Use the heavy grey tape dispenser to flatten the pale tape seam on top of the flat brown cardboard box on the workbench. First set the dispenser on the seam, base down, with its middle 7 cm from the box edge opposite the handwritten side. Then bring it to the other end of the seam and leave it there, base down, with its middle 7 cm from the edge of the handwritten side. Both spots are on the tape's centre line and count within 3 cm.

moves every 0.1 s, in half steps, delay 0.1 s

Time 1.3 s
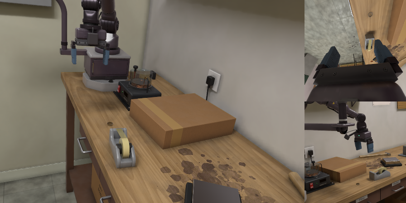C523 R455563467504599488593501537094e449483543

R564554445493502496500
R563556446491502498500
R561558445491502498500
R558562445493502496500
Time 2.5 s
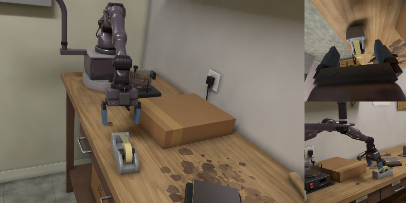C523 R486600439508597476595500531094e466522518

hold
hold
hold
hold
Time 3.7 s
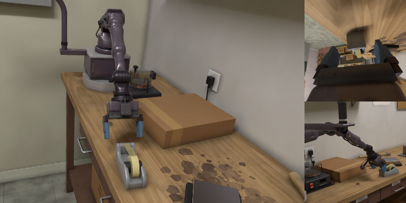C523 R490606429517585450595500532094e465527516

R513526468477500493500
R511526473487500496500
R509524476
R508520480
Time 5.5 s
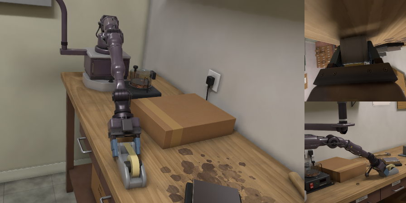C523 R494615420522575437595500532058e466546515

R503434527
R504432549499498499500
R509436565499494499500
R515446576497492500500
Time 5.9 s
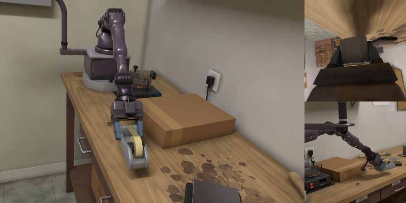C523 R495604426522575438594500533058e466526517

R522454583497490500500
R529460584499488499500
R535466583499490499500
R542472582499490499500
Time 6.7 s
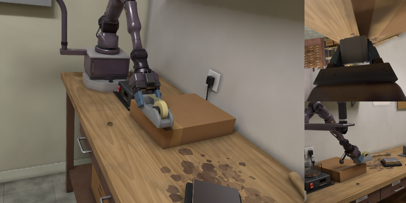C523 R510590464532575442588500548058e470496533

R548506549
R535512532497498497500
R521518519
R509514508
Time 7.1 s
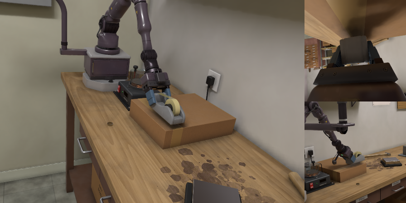C523 R519592473533575443587500550058e479495538

R503504503
hold
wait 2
R500498500
R501502501
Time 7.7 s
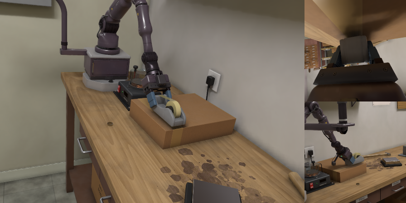C523 R520594474533575443586500550058e481496538

R503506500497500497500
R501506499
R500506500
R500508500
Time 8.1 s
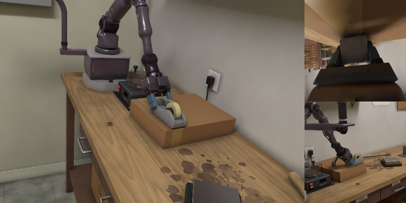C523 R520596474534574442586499550058e481497537

R500508500
R500508500
R500498500499500499500
hold
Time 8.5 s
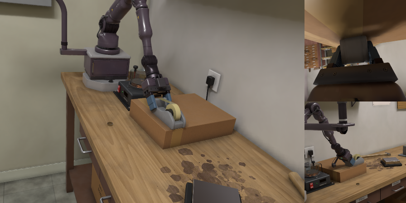C523 R520597474534574442587500550058e482498536

hold
hold
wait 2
R500500500501500501536
hold
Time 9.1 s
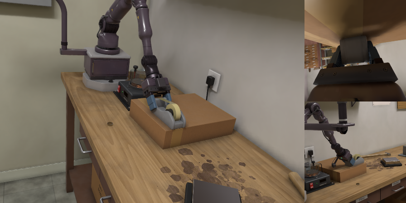C523 R520597474534574442587500550058e482498536

hold
hold
R500502500501500501500
R504502493513500506500
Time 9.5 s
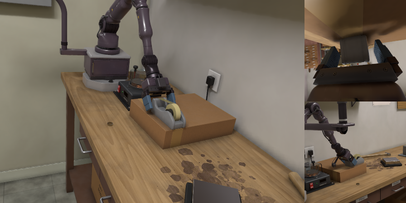C523 R520597474533574442587500550094e482498537

R506500487523500513500
R508500485526500516500
R509502487528500517500
R509502487529500516500
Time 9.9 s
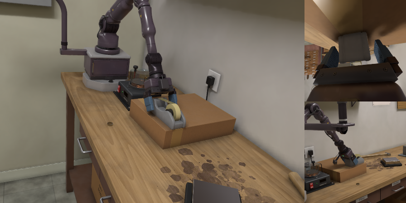C523 R522597471527584453587500550094e484499537

R508500485528500514500
R508502485526500516500
R509504487528498517500
R508504485528500517500
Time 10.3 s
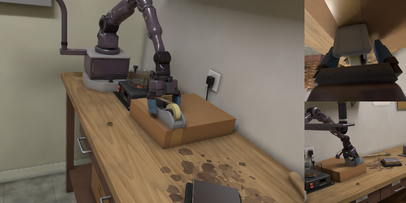C523 R523597469518594470587500550094e488506534

R506504484526500516500
R508504485526500516500
R508504488525500514500
R504502496515500508500
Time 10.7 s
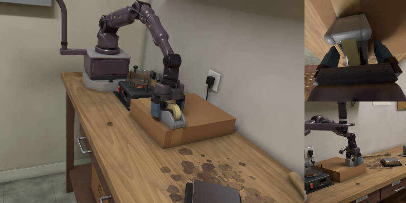C523 R525598465505599491586500551094e490520529

hold
R501498499500500500500
R501498499
hold
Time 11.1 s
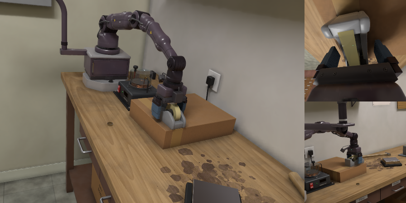C523 R526599464500600500586500550094e491527527

R500500500500500500460
R500500500500500500460
R500500500500500500460
R500500500500500500460
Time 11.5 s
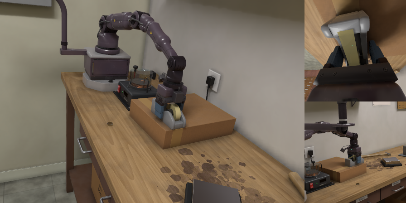C523 R526599464500600500586500550059e491527527

R499498501500500500490
R496488507500500500490
R489478517500500500490
R479474535
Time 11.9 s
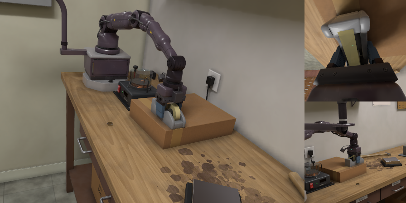C523 R525598465500600500586500550058e491525527

R469476555
R461482570
R458490576
R459498571
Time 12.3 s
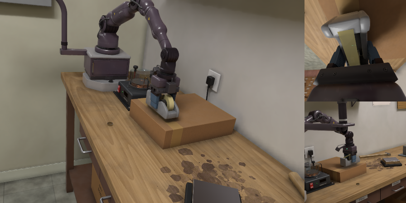C523 R519594476500600499586500550058e488507534

R463502561
R472508548
R482514532
R491516516
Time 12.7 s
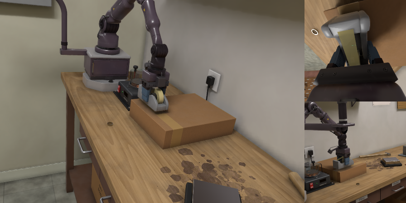C523 R511596490500600500586500550058e485497540

R497510506
R500504500
hold
hold
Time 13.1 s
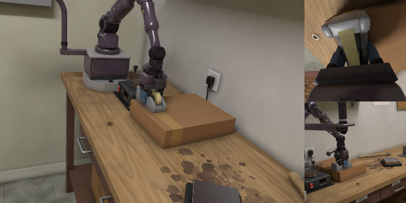C523 R510599492500600500586500550058e485497540

hold
hold
R500502500500500500536
hold
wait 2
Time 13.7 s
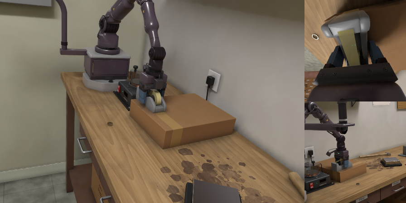C523 R510599492500600500586500550079e485497540

R499496501
R499480501
R500458500
R500436500
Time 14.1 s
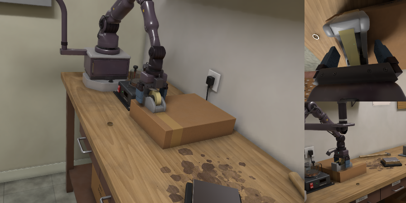C523 R510597492500600500586500550094e485496540

R500424500
R500420500
R500424500
R500440500
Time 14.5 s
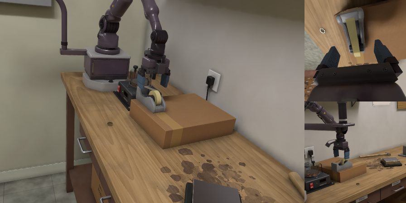C523 R510581492500600500586500550094e481489546

R500458500
R500478500
hold
hold
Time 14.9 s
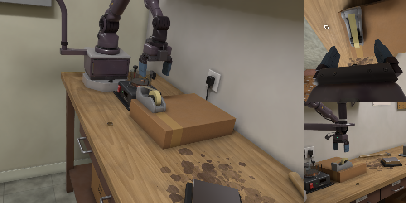C523 R510571492500600500586500550094e479485549

hold
hold
hold
hold
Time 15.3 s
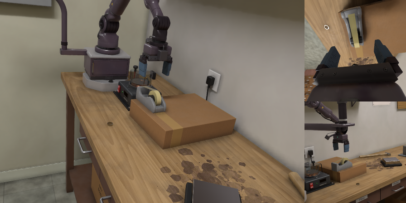C523 R510571492500600500586500550094e479485549

hold
hold
hold
hold
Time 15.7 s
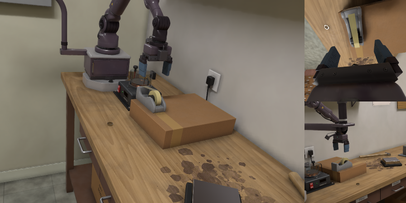C523 R510571492500600500586500550094e479485549

done
